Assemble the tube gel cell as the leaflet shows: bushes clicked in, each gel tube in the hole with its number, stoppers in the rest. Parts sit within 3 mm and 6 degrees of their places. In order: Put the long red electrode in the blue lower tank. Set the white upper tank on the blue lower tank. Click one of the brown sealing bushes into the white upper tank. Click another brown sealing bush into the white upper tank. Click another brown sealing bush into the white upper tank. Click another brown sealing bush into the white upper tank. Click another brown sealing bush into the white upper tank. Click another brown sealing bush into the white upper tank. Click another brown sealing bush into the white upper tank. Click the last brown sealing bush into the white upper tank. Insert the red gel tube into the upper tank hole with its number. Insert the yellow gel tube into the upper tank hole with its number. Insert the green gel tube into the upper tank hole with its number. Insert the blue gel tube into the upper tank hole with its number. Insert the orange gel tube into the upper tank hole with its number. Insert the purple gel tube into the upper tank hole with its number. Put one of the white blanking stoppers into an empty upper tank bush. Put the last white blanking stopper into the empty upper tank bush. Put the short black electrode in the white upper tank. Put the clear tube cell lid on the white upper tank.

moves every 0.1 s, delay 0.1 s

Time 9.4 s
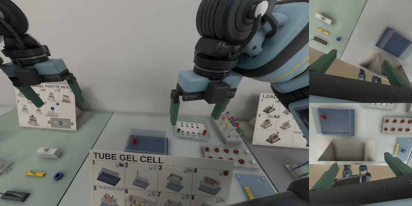C537 R527552299499600500599501517110e595532306 L424551318500600500599500517110e378530266

B504494505
B503496503
hold
hold
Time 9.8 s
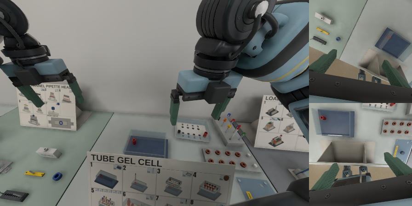C537 R527552299499600500599501517110e595532307 L424551318500600500599500517110e379530266

hold
R512506505500500500460e518499492
R528514513500500500460e538498481
R543522520500501500460e551498470
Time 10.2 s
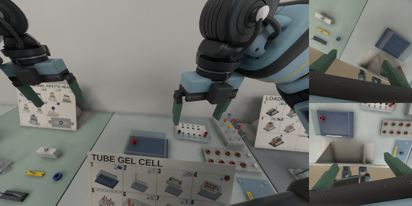C537 R531553301500600500599500517102e599532306 L424551318500600500599500517110e379529266

R551526523500501500460e556498461
R554528525500500500460e551502459
R554528525500500500462e543514463
R554528525e535520467
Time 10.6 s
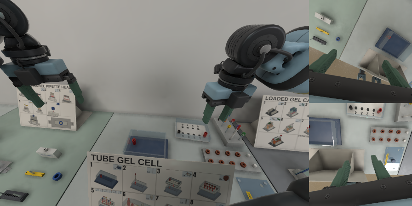C537 R552565311500600500599500516044e620532291 L424551318500600500599500517110e379529266

R554528525
R554528525
R554527525
R554528525
